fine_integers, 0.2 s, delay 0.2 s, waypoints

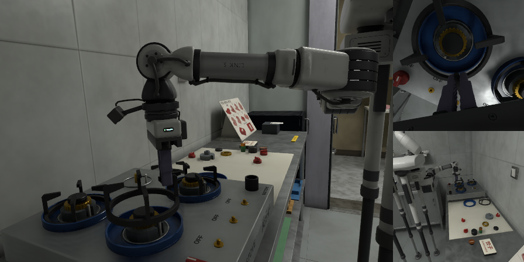R 566 527 195, 0 0 -100, 71 -71 0, 7. Base. Camera 293 923 372, 44 -88 -18, -90 -44 -5
56631,52654,19505,-29009,-11992,-72,654,0,0,0

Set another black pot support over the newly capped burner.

56633,52749,17332,-28989,-11983,-158,38,34,-56,0
